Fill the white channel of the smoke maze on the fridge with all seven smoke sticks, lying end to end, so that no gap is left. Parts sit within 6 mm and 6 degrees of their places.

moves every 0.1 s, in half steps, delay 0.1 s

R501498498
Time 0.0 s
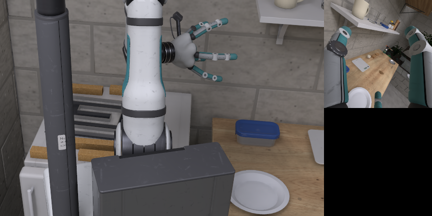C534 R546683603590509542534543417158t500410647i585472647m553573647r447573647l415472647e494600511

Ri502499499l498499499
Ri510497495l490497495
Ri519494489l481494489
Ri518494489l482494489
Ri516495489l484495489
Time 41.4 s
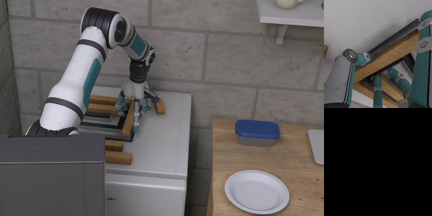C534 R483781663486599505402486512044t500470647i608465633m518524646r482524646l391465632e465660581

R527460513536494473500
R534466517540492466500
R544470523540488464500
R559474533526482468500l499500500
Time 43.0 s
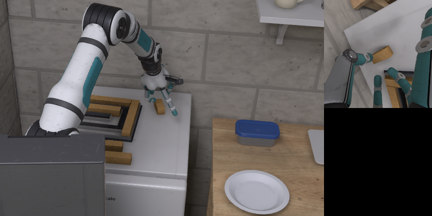C534 R508772680517591538404524485044t500470647i613463629m518524647r482524646l387463629e467657578

R503518510469502502500
R503522510467502501500
R503528510471504500500
R502532506475502501500
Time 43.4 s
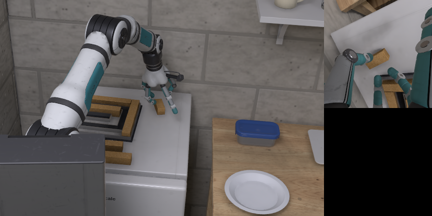C534 R509777682517597516404519482044t500470647i613463629m518524647r482524646l387463629e468669586

R501536502484502500500
R500536500
R499526498
R499514498
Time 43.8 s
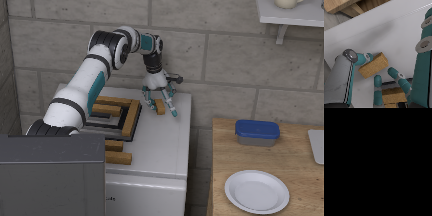C534 R509785682517599503403517481044t500470647i613463629m518524647r482524646l387464629e468683591

R499506498
hold
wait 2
Rt500503500m498497500r502498501
Rt500507500m496494500r504496501
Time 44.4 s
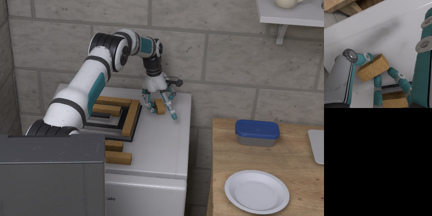C534 R509787682517598504403517481044t500470647i613463629m518524647r482524646l387464629e468684592

Rt500510500m494491500r506493500
Rt500511500m493491500r507491500
Rt500500499m499499499r504495499
Rt500506496i499500501m497494496r502495497l501500501
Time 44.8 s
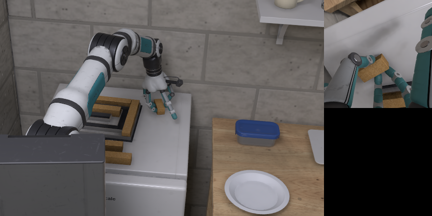C534 R509787683517598504403517481031t500477648i613463629m513519649r487520648l387463629e468684592

Rt500513492i496501503m494490493r505491494l504501503
Rt500519490i493502506m493487492r506489492l507502506
R499492498m494488494
R499484498i494502505r505488494l506502505
